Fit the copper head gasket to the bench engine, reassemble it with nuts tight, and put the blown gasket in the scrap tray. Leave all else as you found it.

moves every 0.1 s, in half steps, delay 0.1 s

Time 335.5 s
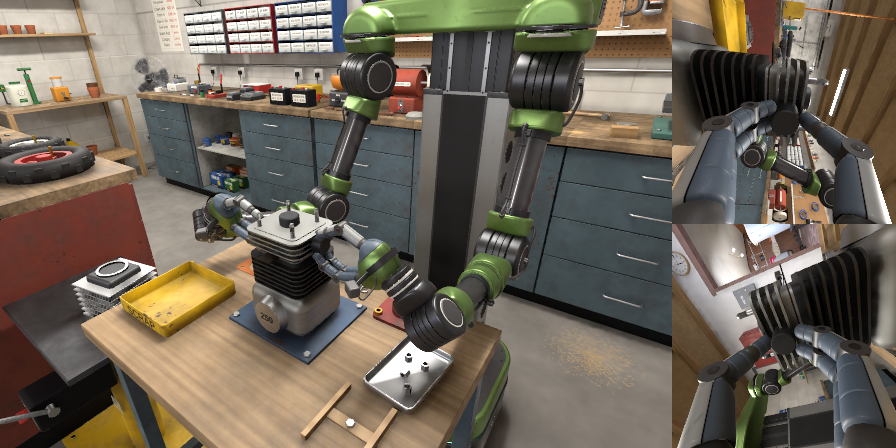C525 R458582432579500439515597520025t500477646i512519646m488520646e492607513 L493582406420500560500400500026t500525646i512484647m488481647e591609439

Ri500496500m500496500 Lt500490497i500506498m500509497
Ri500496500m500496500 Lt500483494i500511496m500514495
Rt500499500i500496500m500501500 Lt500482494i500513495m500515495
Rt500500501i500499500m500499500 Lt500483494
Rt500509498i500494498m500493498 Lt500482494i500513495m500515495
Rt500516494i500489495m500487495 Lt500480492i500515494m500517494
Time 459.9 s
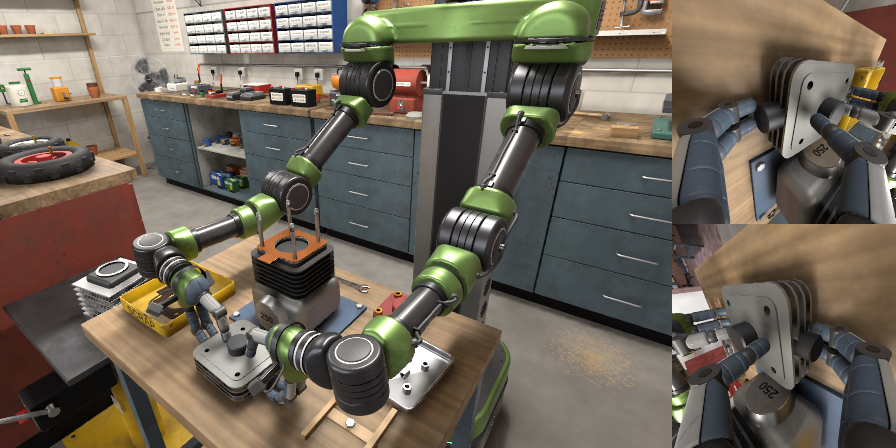C525 R443622391553573457444568546043t500476642i512537646m488536646e467583481 L466622371449575542441434547059t500538645i512462647m488462647e561579405

R513488495 L495480513m500512499
R513484495 L496476510
R513480495 L496472510i500514498m500515498
R511476495t500508499i500482497m500482497 L496472510i500515498m500516498
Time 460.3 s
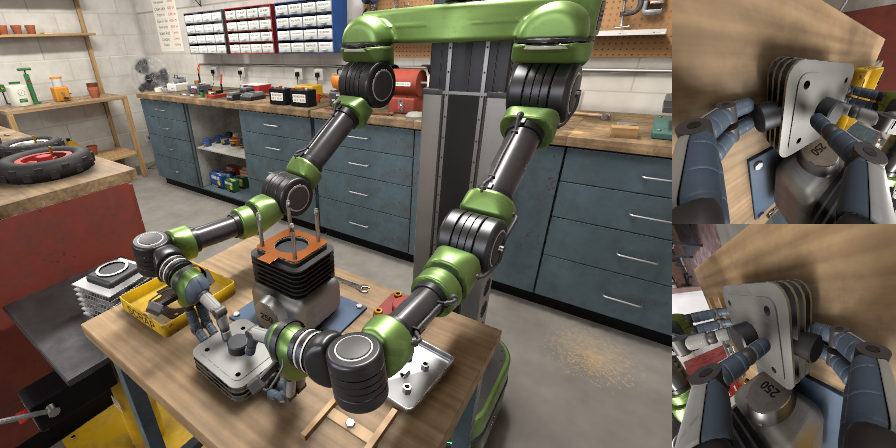C525 R443621390553574457443568547043t500477642i512536646m488536646e468583481 L466621371449575542441434547062t500538645i512459647m488459647e561580406

Rt500507499 L496480510i500516498m500517498
Rt500505499i500483497 Lm500517497
R511490495t500504500m500483497 Li500517497m500518497
Rt500502500i500485498m500485498 Lm500518497
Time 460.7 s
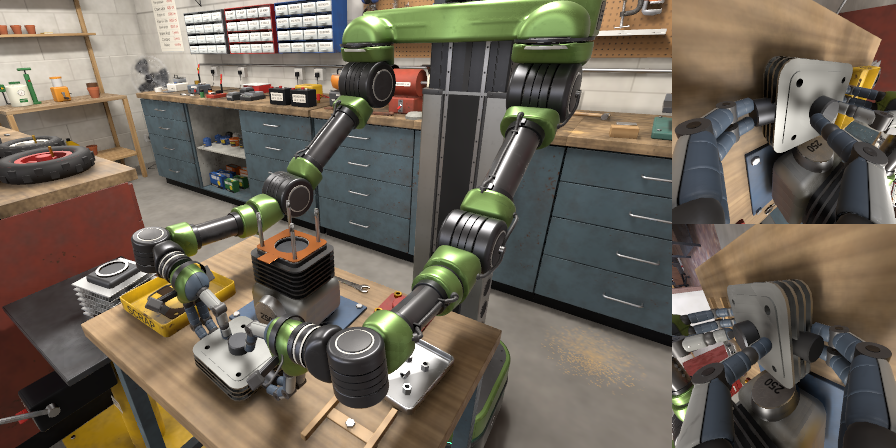C525 R443619390552574458443567547041t500478643i512536646m488536646e468584481 L466619371449575542441434547061t500538645i512460647m488460647e561581406

Rt500501500 Li500517497m500518497
Ri500486498m500486498 Li500517497m500519497
Li500518497
Rt500500501i500487498 Lm500519497
R511494495t500500501i500493499m500493499 L496492510
R509500496t500501500i500499500m500499500 L497498508
R506506500t500501499 L500506506i500518497m500519496
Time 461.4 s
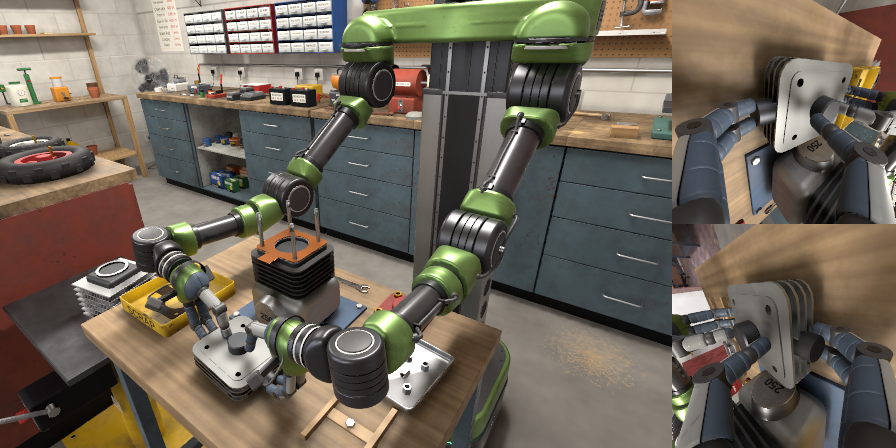C525 R443619390552575458442567547045t500477644i512539646m488539646e468584481 L466619371449575542441434547059t500538645i512463646m488462646e561581406

R503510501t500497501i500498500m500498500 L503512503m500517497
R502510504t500500501i500491500m500491499 L508514499i500512498
R501510502t500505500i500485499m500485499 L509512496i500508499m500509498
R503510501t500513497i500480498m500480498 L509510496i500503501m500504500
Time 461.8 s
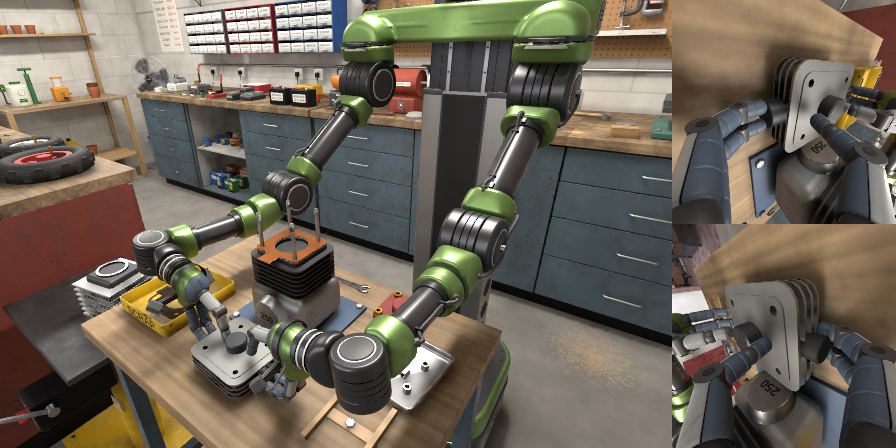C525 R443621391552574457443568547047t500478643i512542646m488542646e468583481 L467621371449575542442434547047t500538645i512475644m488474644e561580405

Rt500515496 Li500498501m500500501
Rt500514496i500484498m500484498 L506504500i500495502m500496502
Rt500513496i500487498m500487498 L503502501i500491501m500491502
R507506497t500511497i500488498m500488498 L499500503i500490501m500489501
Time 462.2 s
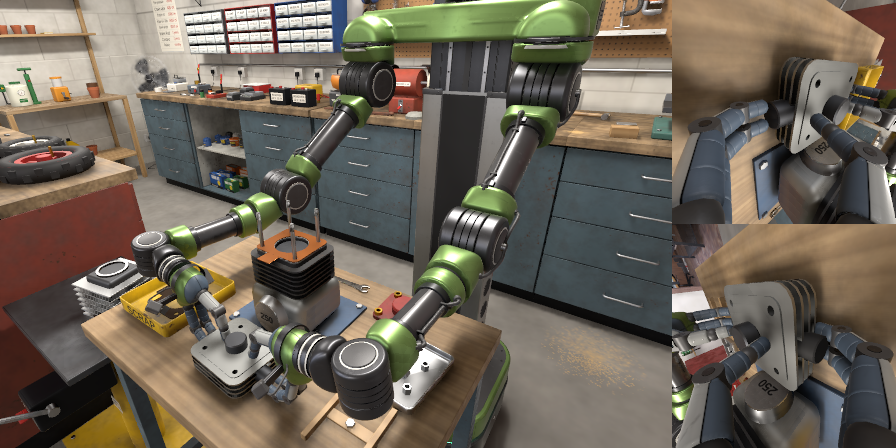C525 R442622391553573457443568546046t500476644i512539647m488539647e467582481 L467622371448574542442433547047t500538645i512473646m488474645e561579404

R511506495t500510498i500489499m500490499 L496500506i500492501m500490501
R512506493t500509498i500490499 L494498507i500495500
R514506492i500491499m500491499 L493498509i500497500
R514506492t500508498 L493498509i500497500
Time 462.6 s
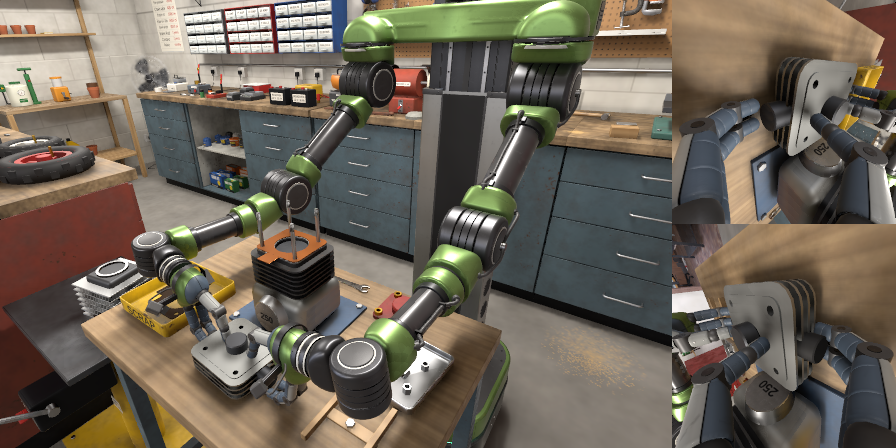C525 R442622391553573457443568546046t500476644i512539646m488539647e467582481 L467623371448574542442433547056t500538645i512465646m488465646e561579404

R514506492m500492499 L491498510m500497500
R514506492t500508499m500491499 L491500510i500498500
R514506492t500509499i500489499m500490499 L493500509
Rt500509499i500487499m500488499 L495502509
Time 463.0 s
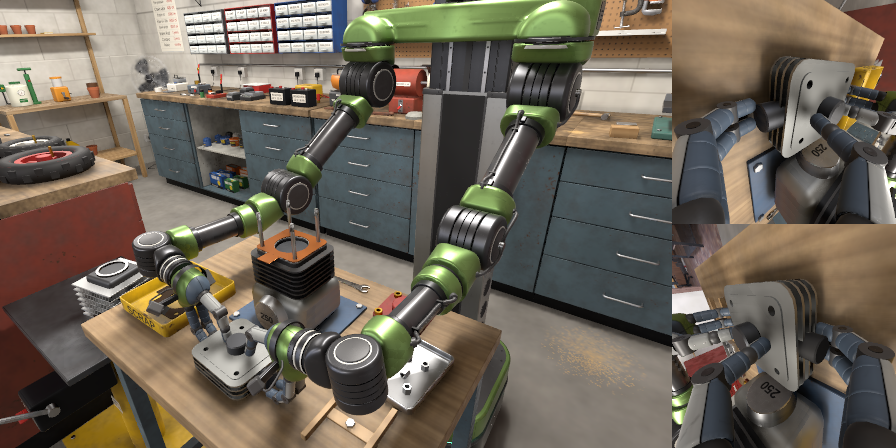C525 R443621390552573457443568546046t500477643i512541646m488540646e467582480 L466622372449575542442434547060t500538645i512461646m488461646e560579405

Rm500487499 Li500502501m500502501
Rt500509498 Lm500503501
Li500503501
Li500504501m500504501
Ri500486498m500486498 Li500505501m500505501
Rt500509498
Ri500485498 L496502510m500505500
R513506495 L492500512i500505500m500506500
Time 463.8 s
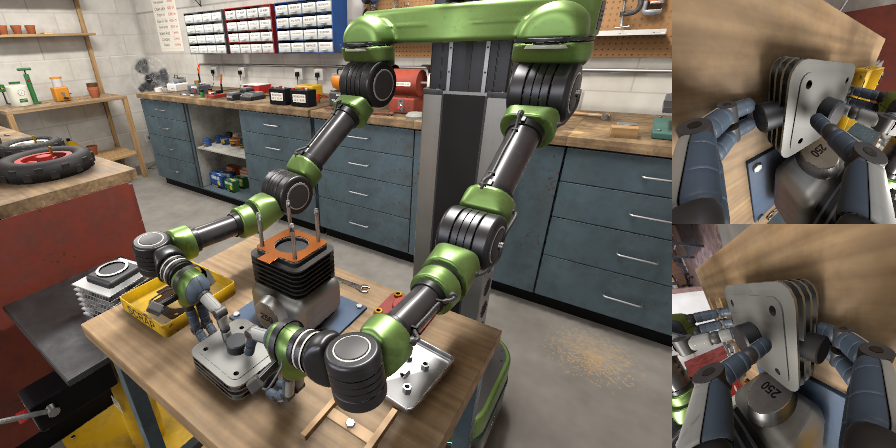C525 R443621390553573457443568546046t500478643i512541646m488541646e467582480 L466622372449575542441434547060t500538645i512461647m488461647e560579405

L490500513i500506500
R513504495 L491500515
Rt500510498i500486499m500486499 L491498515i500507500m500508500
R515502494 L491496515i500508500
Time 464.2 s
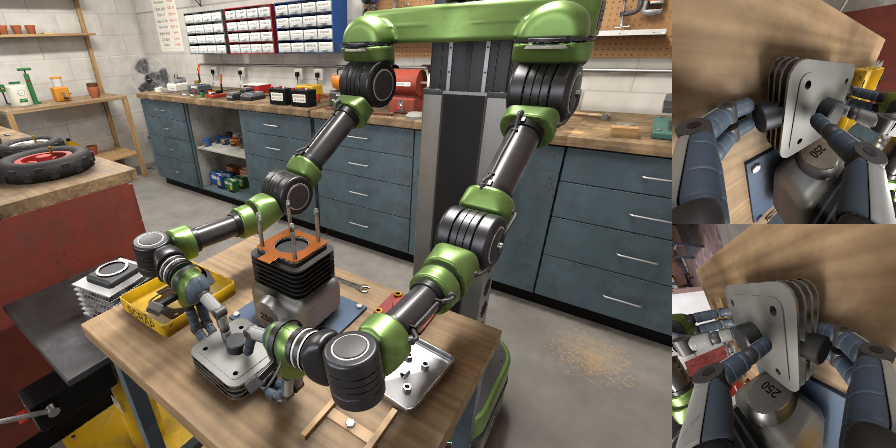C525 R443621390553573457443568546046t500478643i512541646m488541646e468583481 L465622372449576541441434547061t500538645i512460647m488460647e560579405

Rt500510498i500485499m500485499 L491494515i500509500m500509500
Rt500511497i500484498m500484498 L493490514m500510499
Ri500483498m500483498 L494488511i500511499m500511499
Rt500511498i500482498m500482498 L496484510i500512499m500513499
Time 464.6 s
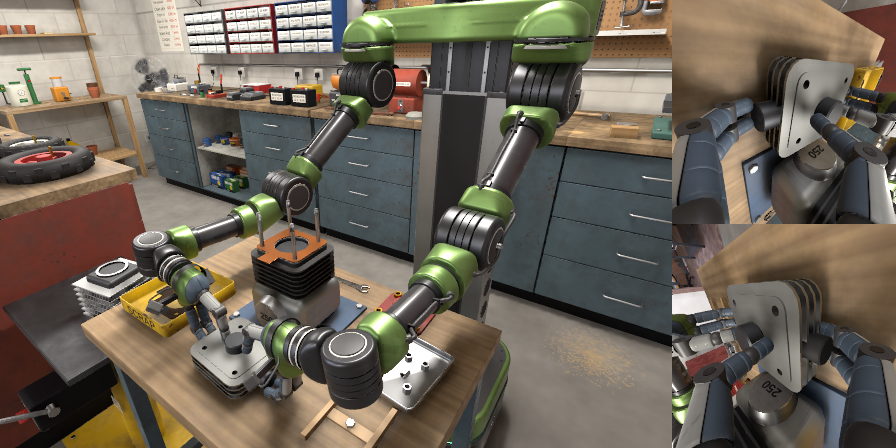C525 R443621390553573456444569546045t500480642i512543646m488542646e468583481 L464621373449576541441435548063t500538645i512458647m488458647e560579406

Rt500511498 L496482510i500514499m500514499
Rt500511497i500481498m500481498 L496480510i500515498m500515498
L495482509i500516498m500517498
Li500517498m500518498
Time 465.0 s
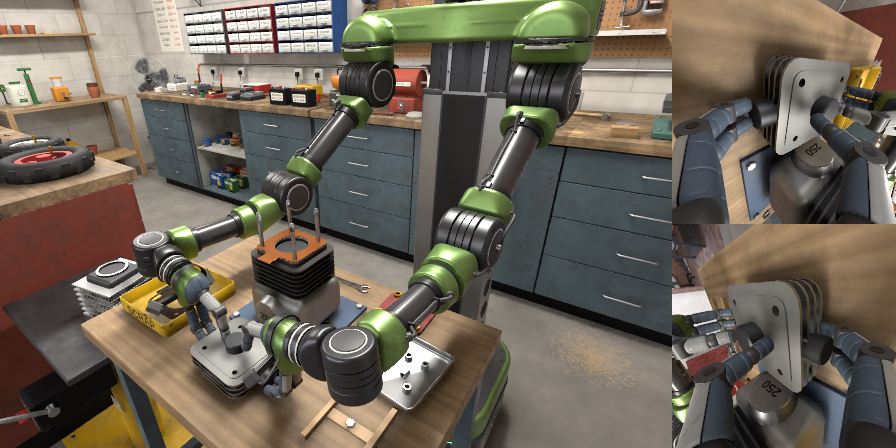C525 R443621390553573456444569546045t500481642i512543646m488542646e468583481 L464620373449575542441434547063t500538645i512458647m488458647e560580406

Li500518498m500518498
Lm500519497
Li500519497m500520497
Li500520497m500520497
Li500520497m500520497
Li500520497m500521497
R513506495504500505500t500505499i500490500m500490500 L497492508
R510506498t500499500i500499500m500499500 L500494504502502504500i500520497m500521497
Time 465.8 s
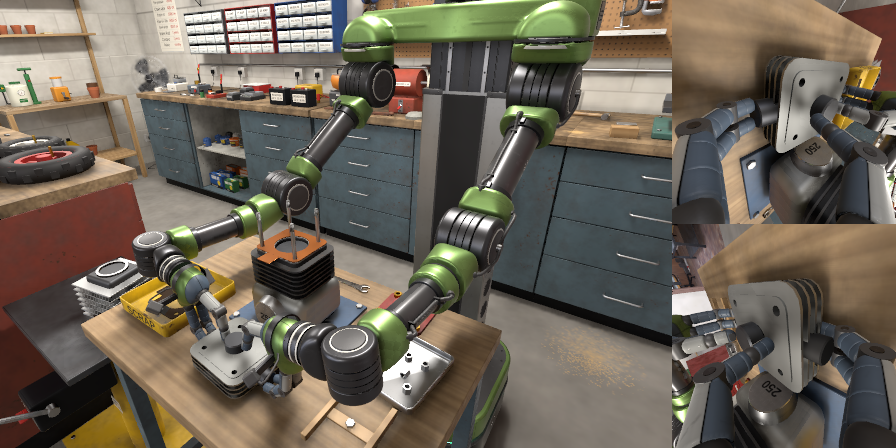C525 R443621390553572456444569546045t500481642i512543646m488543646e468583481 L465620372449575542441434547060t500538645i512461647m488461646e560580406

R505506502504502505500i500501500m500501500 L503496501
R500506506 L504500500
R495506509 L504502500
R492506512 L503502501500502500500i500511498m500512498
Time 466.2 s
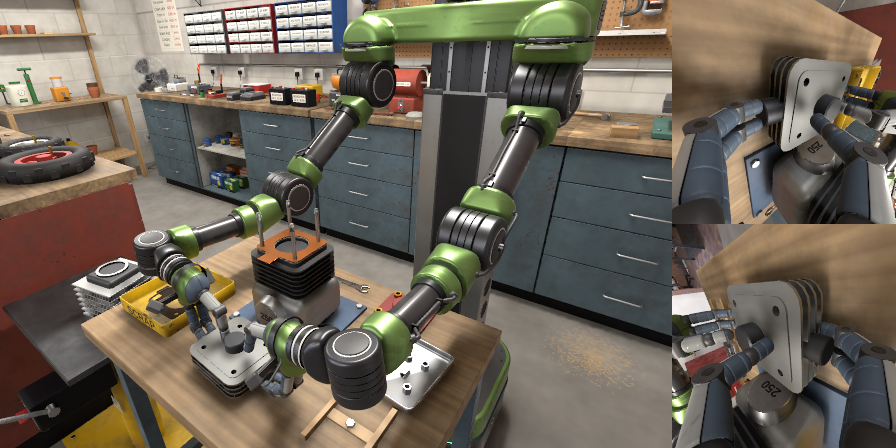C525 R443621391552573456444568547046t500480641i512543646m488543646e468584481 L466620371449575542442434548051t500538645i512471646m488470646e560579405

R488506514t500500501 L503502501497502499500i500506498m500507498
R487506516 L503502501497500497500i500502499m500503499
R485504517 L503504501497500497500i500497500m500499500
R484504518t500503500i500504500m500504500 L503506501496500495500i500490502m500492502
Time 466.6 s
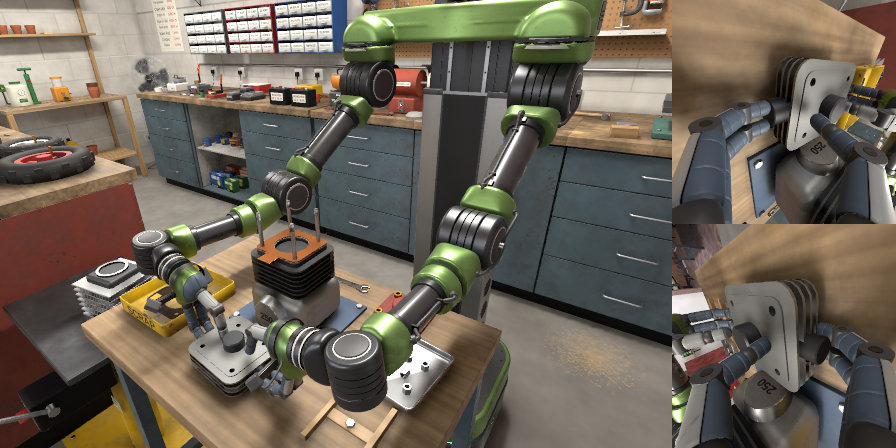C525 R441621392552573456444568547046t500477642i512540647m488540647e467583482 L466621371450576542442435549044t500538645i512477644m488477644e560579405

R484502518t500505499 L501504502496500495500i500488502m500488502
R484502518t500506499i500506500m500506500 L500504504496500495500i500490502m500489502
R485502515 Li500494501m500493501
Rt500507498i500507500m500507500 Lm500496500
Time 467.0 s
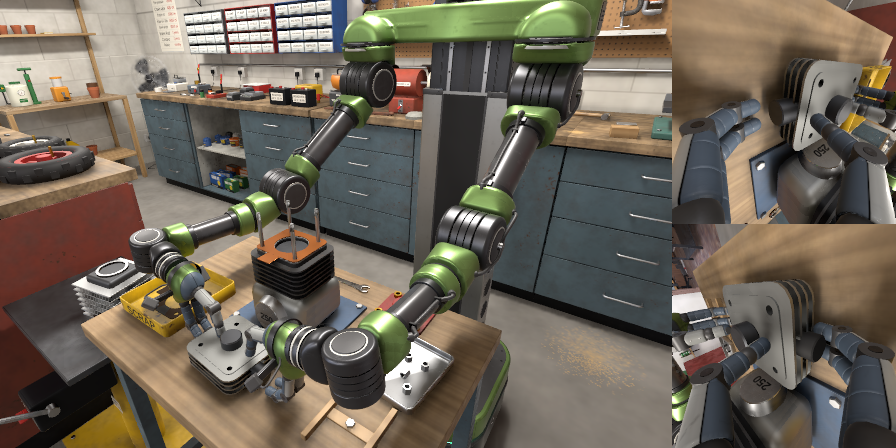C525 R439621394552574456443568547046t500477643i512540646m488540646e466582482 L466622371452578540440438550056t500538645i512465646m488466647e560579405

R493502509t500507498i500507500m500507500
Rt500507498i500508501m500508501
Rt500507498
Rt500507498i500508500m500508500
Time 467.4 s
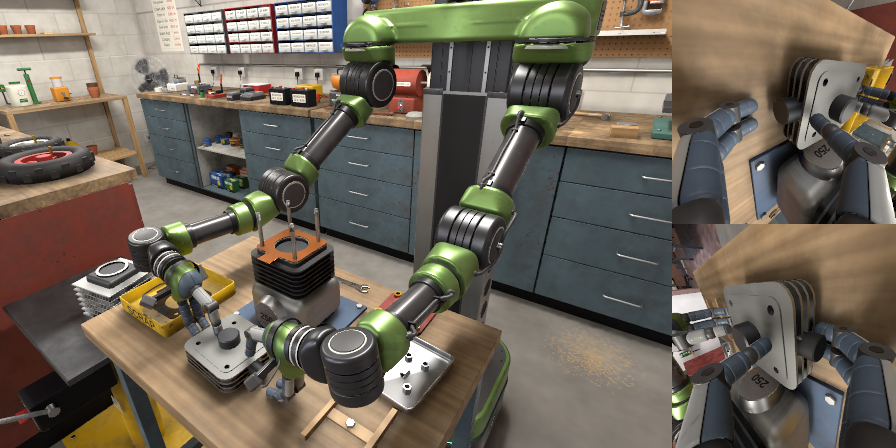C525 R438621395552574456443568547046t500479642i512542647m488541647e465582483 L466622371452578540440438550058t500538645i512463647m488463646e560579405

Rt500507498i500508500m500508500
hold
Ri500508500m500509500
Ri500508500
Ri500509500 L500498500
hold
Rm500509500
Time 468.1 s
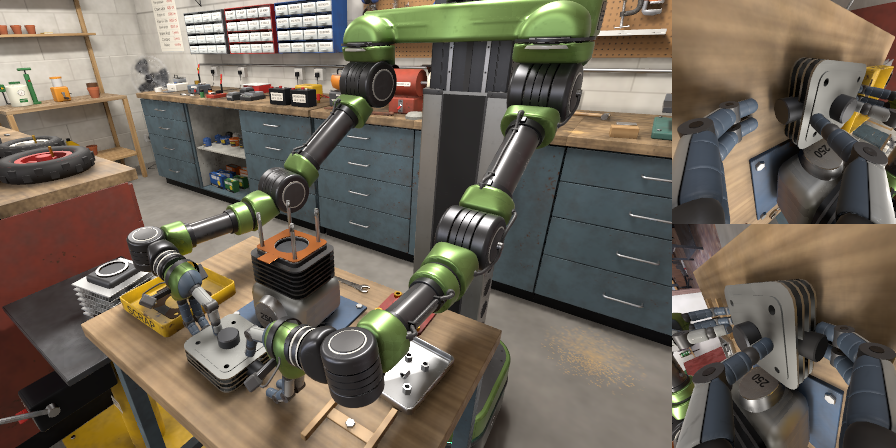C525 R438621395552574456443568547046t500480642i512543647m488542647e465582483 L466622371452578540440438550058t500538645i512463647m488463646e560579405

Rt500506498
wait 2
R502504504500500500500t500506498 L496498506499500498500
R503502503498502496500m500509500 L490498508
R502500506494502492500 L486498512497502499500
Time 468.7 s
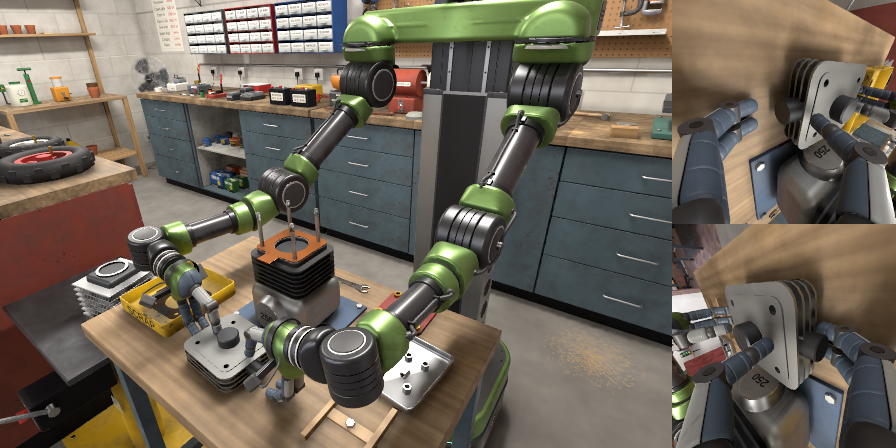C525 R438621395552573456443568547045t500481641i512543647m488543647e465582483 L466622371453579540440438550058t500538645i512463647m488463646e559578405

R499500507491500489500 L483498516
R498500510489500485500t500502499i500507499 L485498517497500499500
R496498510487500484500 L485498517499500498500
R498498510488500486500t500498501 L490500513
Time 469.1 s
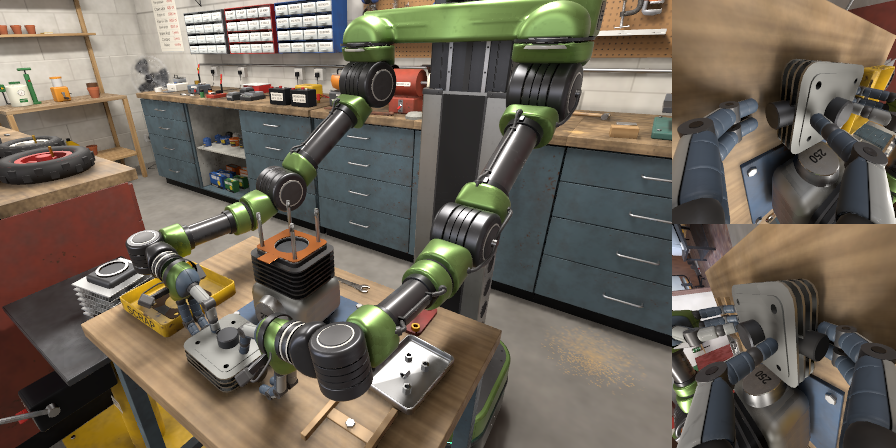C525 R437620395556568452448574543043t500485640i512545646m488544647e464581483 L463622373453579539439439551058t500538645i512463647m488463646e558577406

R497498508491500489500t500496502 L491500510
R500500506494500492500t500495502i500506500m500506500
Ri500505500 L500498504
hold
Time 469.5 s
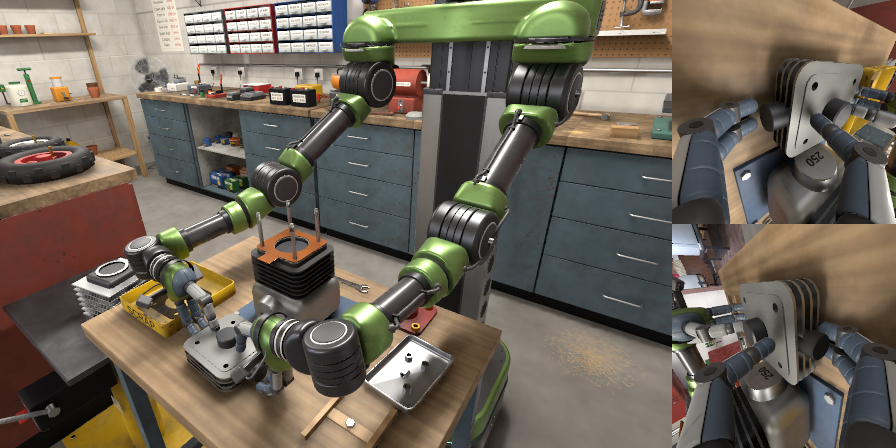C525 R437620396561561449453579539047t500481642i512545646m488545647e461578483 L461622375454580539439440551058t500538645i512463647m488463646e557577406

Rm500505500
Ri500504501
Rm500504500
Ri500503501
hold
Ri500503500m500504500 L504498500
Rm500503500
Ri500503500
hold
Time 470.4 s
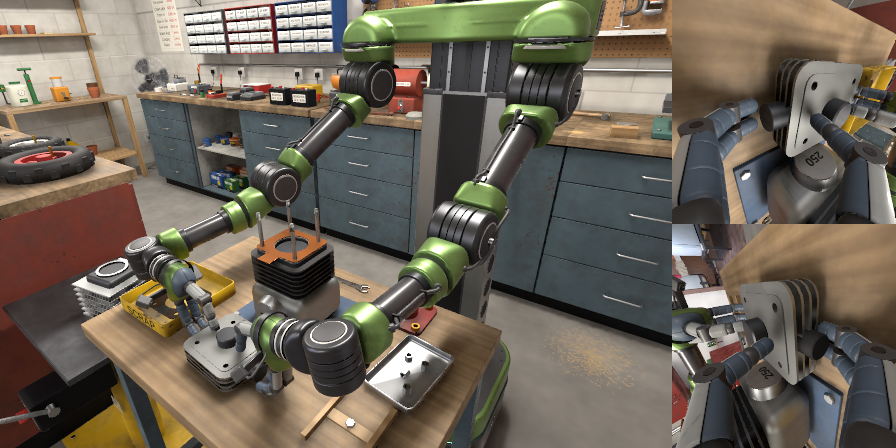C525 R436620396561561449453579539047t500480642i512545647m488544647e461577483 L461622375454580539439440551058t500538645i512463647m488463646e557577407

Ri500502500
Rm500503500
hold
Rm500502500 L502498504
R503500503 L499500507
R505500502 L497500508
R507500501 L495500509
R510500498 L497500508
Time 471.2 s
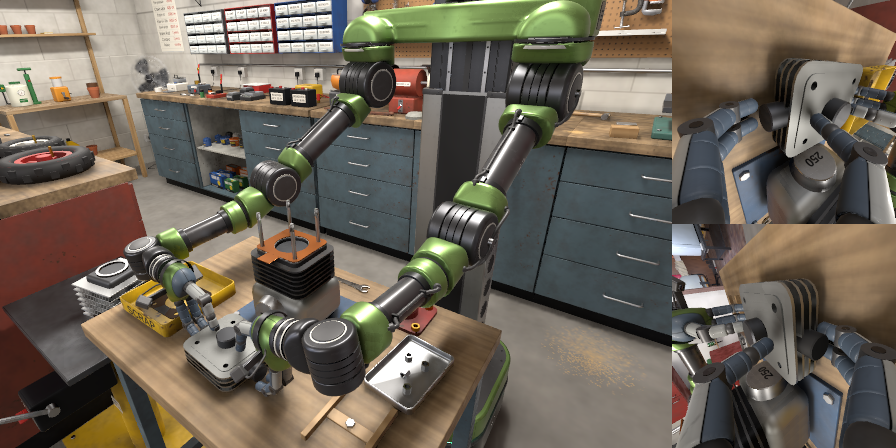C525 R436620396561561449453579539047t500480642i512544646m488544647e461577483 L461622375454580539439440551058t500538645i512463647m488463646e557577407

R514500496i500502501 L497500508
R515500494 L497498508
R518502492m500501500 L495498509
R518502490i500500501 L495498509
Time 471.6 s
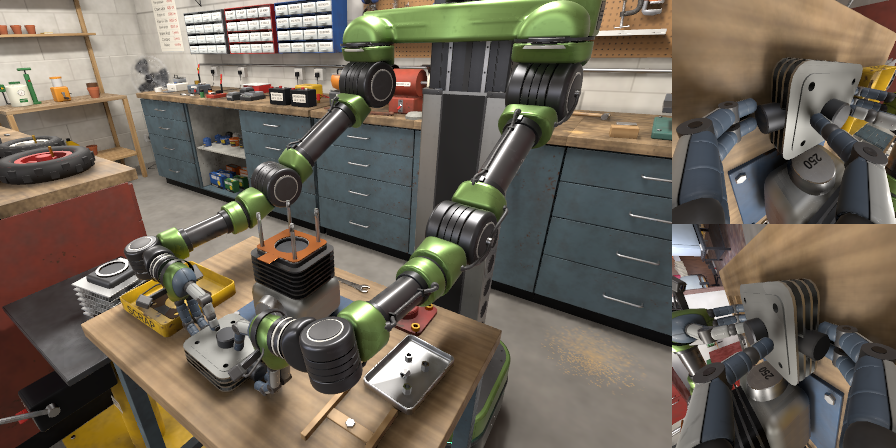C525 R437620396560561449453579540048t500480642i512545647m488545646e461578483 L460622376454580539439440551059t500538645i512462647m488462646e556577407

R520502490i500499500m500499500 L495498509
Rm500498501 Li500503500m500504500
R518504492i500497501m500497501 Li500505500
Ri500497501m500496501 Lm500506500
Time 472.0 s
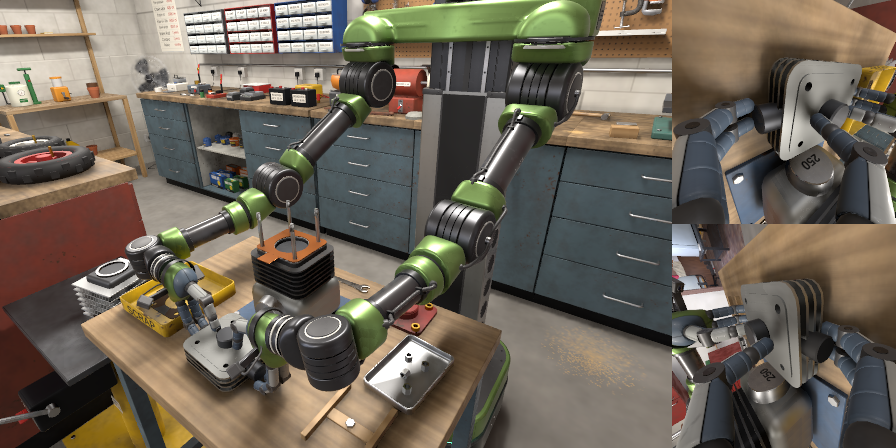C525 R438619395560562449453578540049t500480642i512546646m488547646e462578482 L459622376454580539439440551061t500538645i512460646m488459646e556577407

Ri500497501 Li500506500
Rm500496501 Li500506500m500506500
Ri500497501 Li500506500m500507500
Li500506500
Li500506500
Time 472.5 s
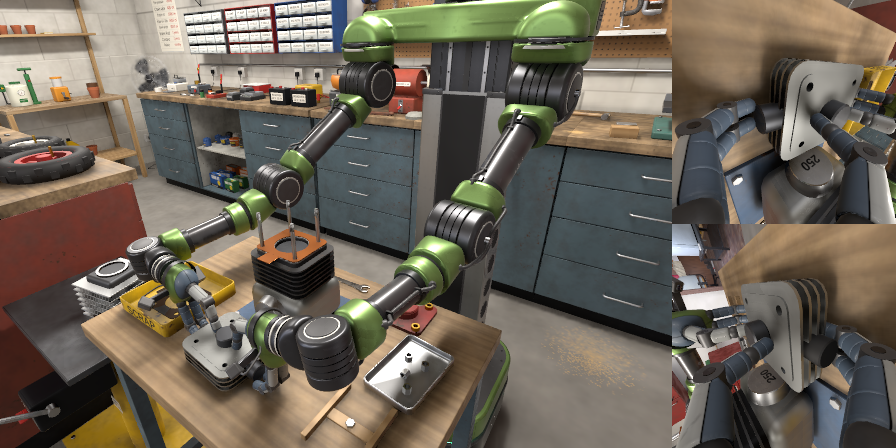C525 R438620394560562449453579540047t500480642i512544647m488544647e462579482 L459622376454580539439440551060t500538645i512462647m488461647e556577407

Ri500497500 L499498507i500506500m500507500
R516500496m500496501 L498496510i500506500
R515500494 L496496510i500507500m500507500
R517500493 L494496511
R517500493 L494496511m500508500
Ri500496501 L494496511i500508499m500509500
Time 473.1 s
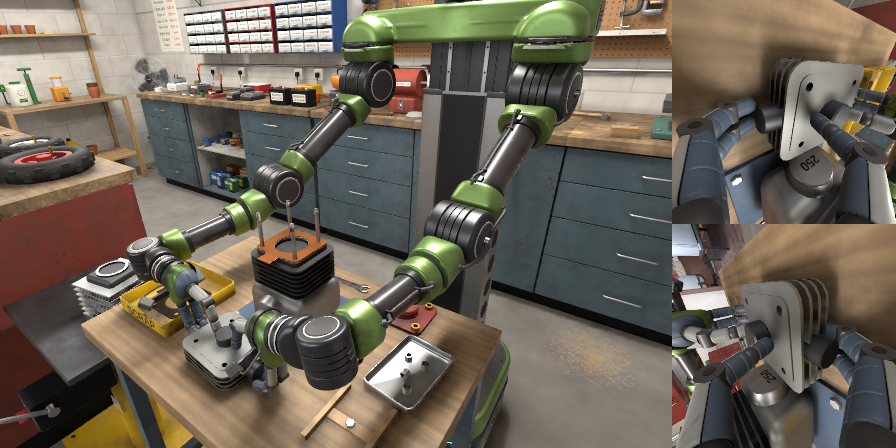C525 R438620394560562449453579540047t500480642i512545646m488544647e462579482 L459622377454580538438440552060t500538645i512461647m488461647e555577408

R517500493497500497500t500499500 L494494511i500509499
R517498493i500495501m500494501 L496490510502500506500i500510499m500511499
R517496493496500495500 L498488510505500507500i500511499
R515494494t500498500i500494500m500493500 L498486510506500508500t500497500i500506499m500506499
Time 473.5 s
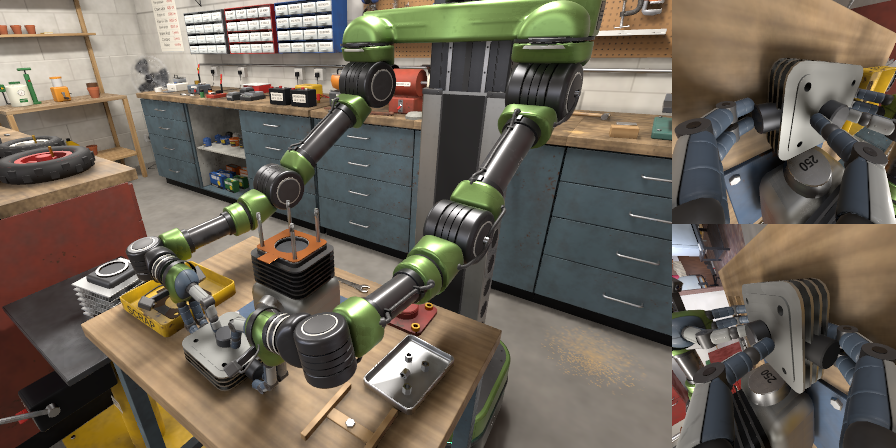C525 R438620394560562449453579540047t500481641i512545646m488545647e463579483 L458622377455580538438441552062t500538645i512459647m488459647e555577408

R516492496493500494500 L499482507506502510500t500494499
R514488496493500494500i500493501 L499480507506502510500i500507499m500507499
R512484497492500492500t500498501i500492501m500491501 L500480506509502511500
R510482498492500492500t500492504i500495501m500495501 L500478506509500511500t500499500i500509500
